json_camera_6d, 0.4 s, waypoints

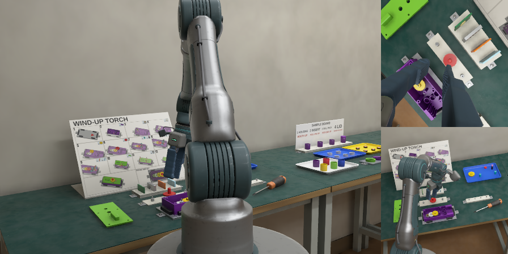R -56 163 1310, -21 97 9, 39 0 92, 34. Base. Camera 1245, -2 -99 -15
{"arm": {"position": [-0.056, 0.163, 1.310], "rotation": [-0.898, -0.224, 0.379, 0.388, 0.001, 0.922], "gripper": 0.034}, "base": [0.000, 0.000, 0.000]}

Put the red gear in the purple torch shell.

{"arm": {"position": [-0.070, 0.176, 1.337], "rotation": [-0.864, -0.066, 0.499, 0.503, -0.141, 0.852], "gripper": 0.034}, "base": [0.000, 0.000, 0.000]}
